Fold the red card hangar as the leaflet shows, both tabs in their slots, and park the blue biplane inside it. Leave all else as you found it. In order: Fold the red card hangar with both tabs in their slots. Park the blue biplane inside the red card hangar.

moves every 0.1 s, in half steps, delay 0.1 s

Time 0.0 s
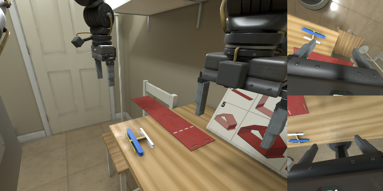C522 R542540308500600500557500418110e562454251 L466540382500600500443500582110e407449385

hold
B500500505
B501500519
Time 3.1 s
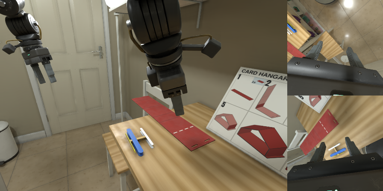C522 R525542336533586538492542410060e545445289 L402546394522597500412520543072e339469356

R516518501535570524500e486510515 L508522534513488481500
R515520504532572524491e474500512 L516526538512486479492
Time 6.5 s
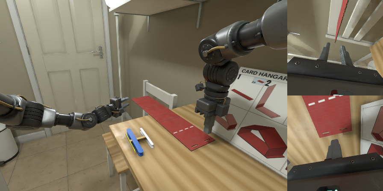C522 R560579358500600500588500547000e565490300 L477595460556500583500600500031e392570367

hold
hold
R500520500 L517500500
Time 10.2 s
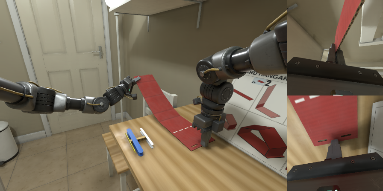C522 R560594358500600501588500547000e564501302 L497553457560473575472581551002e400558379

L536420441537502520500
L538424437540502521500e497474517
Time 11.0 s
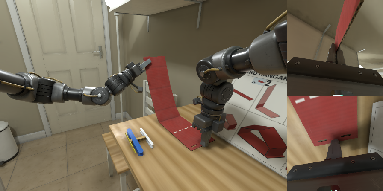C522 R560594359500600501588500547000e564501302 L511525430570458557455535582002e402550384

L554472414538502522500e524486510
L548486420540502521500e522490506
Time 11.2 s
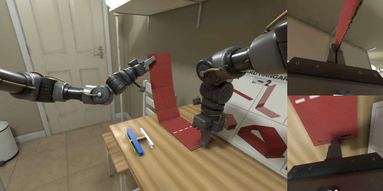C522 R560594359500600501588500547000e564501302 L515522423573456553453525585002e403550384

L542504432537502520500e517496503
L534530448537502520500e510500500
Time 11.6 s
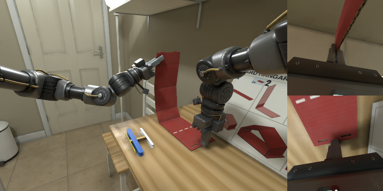C522 R560594359500600501588500547000e564502302 L523523408580455540452492587002e407549385

L510538493538500522500
L508524497538500522500
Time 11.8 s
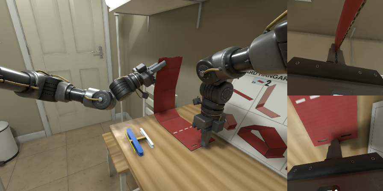C522 R560594359500600501588500547000e564501302 L524527406583455534453478585002e406548385

L506518495538500522500
L510514493537500523500
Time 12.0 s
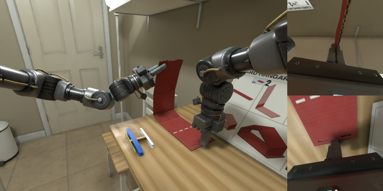C522 R560594359500600501588500547000e564502302 L525528405586457528455463582002e404546386

L512516489537500523500e489466515
L512520486538500522500e493466515
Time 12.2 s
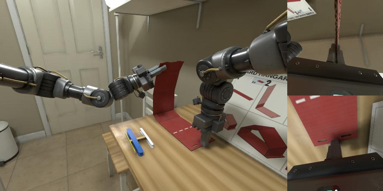C522 R560594359500600501588500547000e564502302 L525529404589460523458450576002e404543388

L514522485538500522500
L514524485538500522500
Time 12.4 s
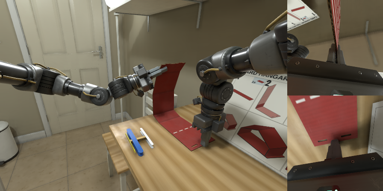C522 R560594359500600501588500547000e564501302 L526531403591464518462438569002e403540389

L514524482538500522500
L516528481538500522500
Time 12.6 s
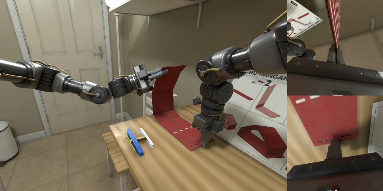C522 R560594359500600501588500547000e564501302 L527532401593467514465430563002e403539390

L516526481538500522500
L516528481538500522500
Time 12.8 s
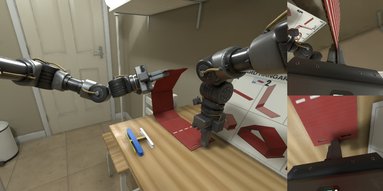C522 R560594359500600501588500547000e564501302 L529536398596473510472418550002e403536391

L516530481538500522500
L516532481538500522500e507470510
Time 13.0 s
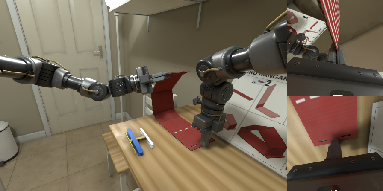C522 R560594359500600501588500547000e564501302 L530537397597477507477412542002e403534391

L516532481538500522500e510468510
L516534478539500523500
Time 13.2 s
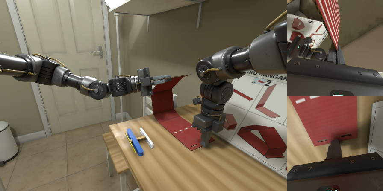C522 R560594359500600501588500547000e564501302 L531541394599485504484405527002e404530392

L516536478538500522500
L516536478538500522500
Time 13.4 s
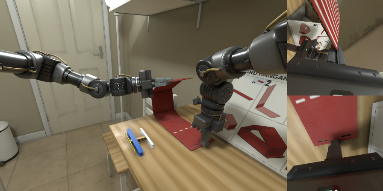C522 R560594359500600501588500547000e564501302 L532544392600492503492401515002e405528393

L516536478538500522500
L518536477538500522500
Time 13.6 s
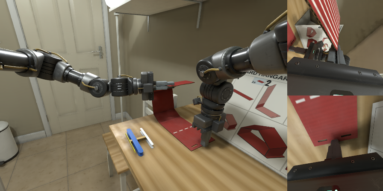C522 R560594359500600501588500547000e564501302 L533546390600497503497400505002e405527393

L518538477538500522500
L517540475538500522500
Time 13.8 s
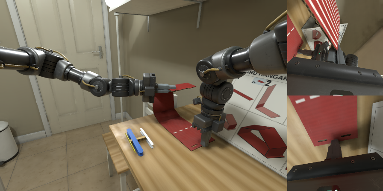C522 R560594359500600501588500547000e564501302 L535550387600505503506401489002e408525394

L518542477538500522500e530480503
L517542475538502522500e534480502
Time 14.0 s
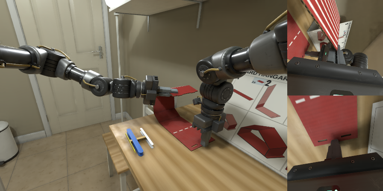C522 R560594359500600501588500547000e564501302 L536554384599512505513404476002e411524394

L517540475538502522500e536482501
L517542475538502522500e537486500
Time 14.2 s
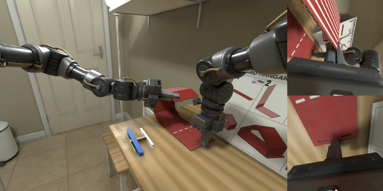C522 R560594359500600501588500547000e564501302 L538558382598518507519409464002e414522394

L517544475538502522500
L517542475538502522500
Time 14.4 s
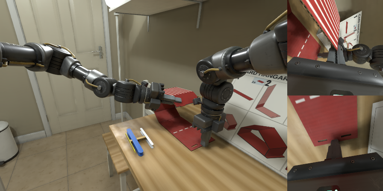C522 R560594359500600501588500547000e564501302 L539561380597522509524414456002e416522394

L517542475537502523500
L518542477537502523500
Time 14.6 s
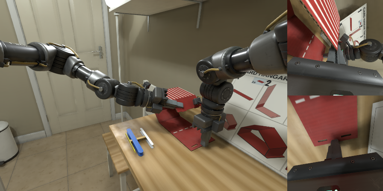C522 R560594359500600501588500547000e564501302 L540565377595528513530422445002e420521394

L516542478538502522500
L516542478538502522500e555488490
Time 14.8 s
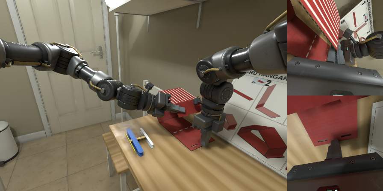C522 R560594359500600501588500547000e564502302 L542569374593534517536435434002e427521393

L516540478537502523500
L517540475539502523500
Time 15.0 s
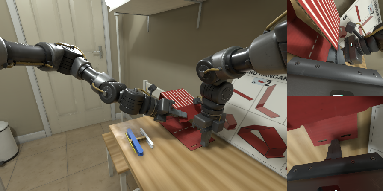C522 R560594359500600501588500547000e564502302 L543573372590537522540446426002e433520392

L517540475539502523500
L517542475537500523500
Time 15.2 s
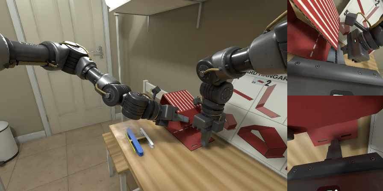C522 R560594359500600501588500547000e564502302 L545577369587541527544460420002e439520390

L517544473537500523500
L519546471535500521500
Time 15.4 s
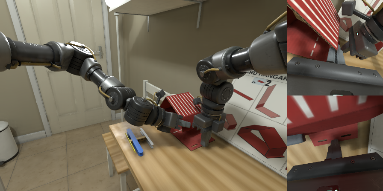C522 R560594359500600501588500547000e564502301 L546580367584543532546473416002e445521387

L519544469533502521500
L517536475525502517500
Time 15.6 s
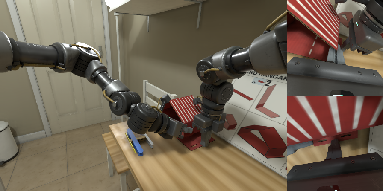C522 R560594359500600501588500547000e564502301 L548584363581544538548487413002e452522384

L513528481518500511500
L511520487511500509500
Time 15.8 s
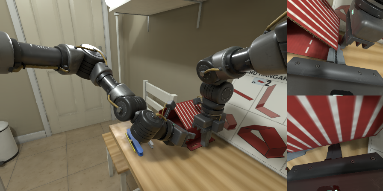C522 R560594359500600501588500547000e564502301 L549587361580544541548496412002e456523381

L509516491508500507500
L505510496
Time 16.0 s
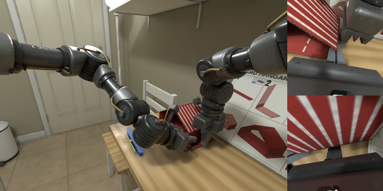C522 R560594359500600501588500547000e564502302 L550589360578544543548501412002e457524380

hold
hold
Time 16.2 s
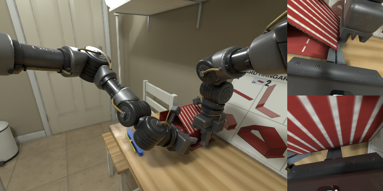C522 R560594359500600501588499547000e564502302 L550589359578544544548502412002e458524380

L506508495
L509506491500500500500
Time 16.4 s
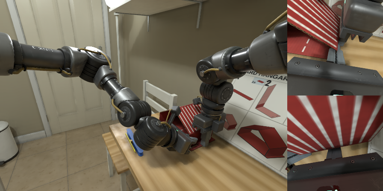C522 R560594359500600501588499547000e564502302 L550589359578544544548502412002e458525380

L509506489
L509508491
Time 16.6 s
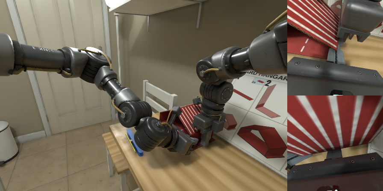C522 R560594359500600501588499547000e564502302 L551589358578544544548502412002e459525379

L507508492
L507504492
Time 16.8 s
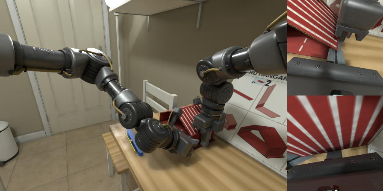C522 R560594359500600501588499547000e564502301 L551589358578544544548502412002e459525379

L505506494
L505508496
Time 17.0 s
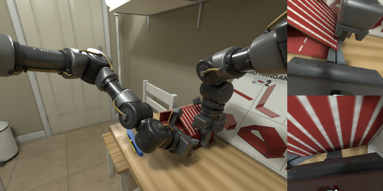C522 R560594359500600501588499548000e565501301 L551589358578544545549503413002e459526378

L503510498
L503508500
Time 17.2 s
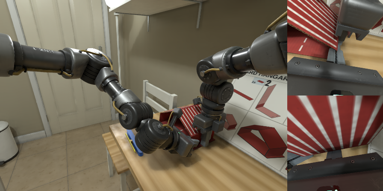C522 R560594359500600501588499548000e565501301 L551590358578544545549503413002e459526378

hold
hold
L504504502
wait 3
L502502503
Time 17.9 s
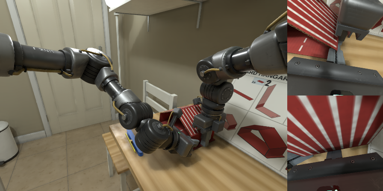C522 R560594359500600501588499548000e564502301 L551590358578544544548502412002e459526378

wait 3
L502504503500500500524
hold
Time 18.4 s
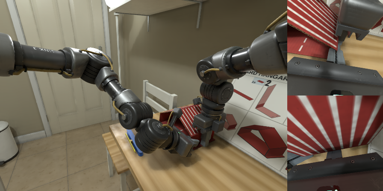C522 R560594359500600501588499548000e564501301 L551590358578544544548502412004e459525379

hold
L503502500
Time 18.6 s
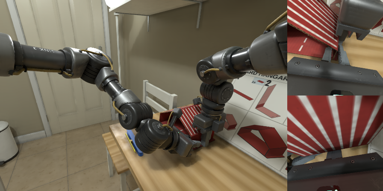C522 R560594359500600501588499548000e564501301 L551590358578544544548502412025e459525378

R499518498 L499500498
R500508497 L486496491
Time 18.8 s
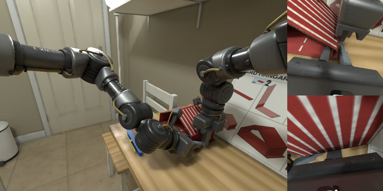C522 R560594359500600501588500547000e564501302 L551590358578544544548502412026e459525378

R502492496 L470490482
R505464489 L451480474
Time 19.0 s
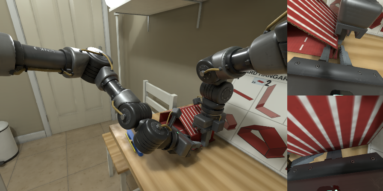C522 R560594358500600500588500548000e565501301 L548589356578544544548502412026e459525379

R511438477500500500514 L437470474498502501504
R523432453500498500511 L426466494494506505500
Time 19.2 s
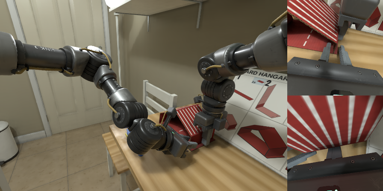C522 R561588357500600500588500548000e567497299 L543586354578545544548502412029e457522381

R533448434500500500522 L419472517490510507506
R540470426500500500500 L411484540489512508500e388470557
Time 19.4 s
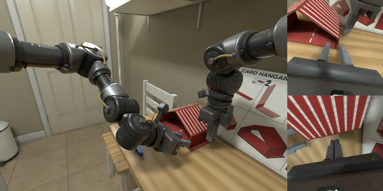C522 R564583350500600501588500548012e574493294 L535583354578548540545500411035e449520386

R536488431500500500515 L408492547490512507500e366496551
R529496444 L400500543494508502500e342544538
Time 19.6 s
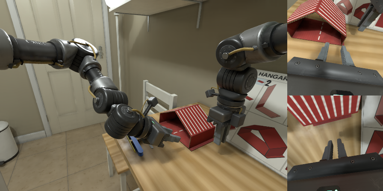C522 R568581344500600501588499548027e580491287 L526582359578551535541498409035e436518391

R517498463 L399502534500506497500e343570518
R507498482 L404506528505502494500e363584499
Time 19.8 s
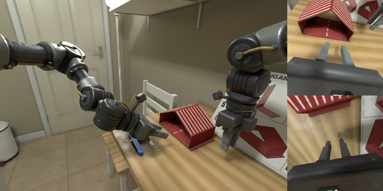C522 R570581340500600501588499548027e583490284 L516582362579552533539498408035e421524393

L418506523507498492500e384588483
L437506516506496495500
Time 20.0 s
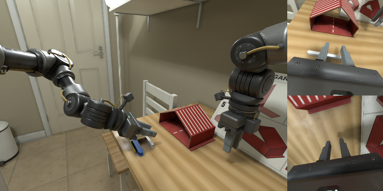C522 R570581339500600501588499548027e584490283 L507583364580549534539498408035e410532392

L459504512506498495500
L480502507
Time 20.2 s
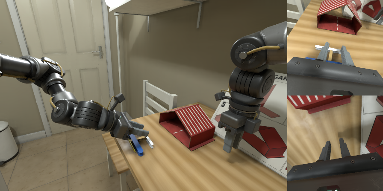C522 R570581339500600501588500548027e584490283 L502583365580548535540500408035e403537390

L494502502
hold
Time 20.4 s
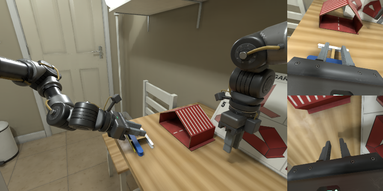C522 R570581339500600501588500548027e583490283 L501583365581547536540500408035e402538390

L502502499500498500500
hold
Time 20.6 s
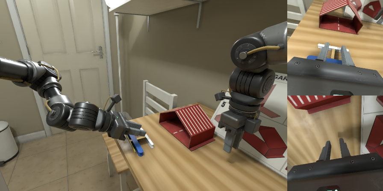C522 R570581339500600501588500548027e583490283 L502583365581547536541500409035e402539389

hold
hold
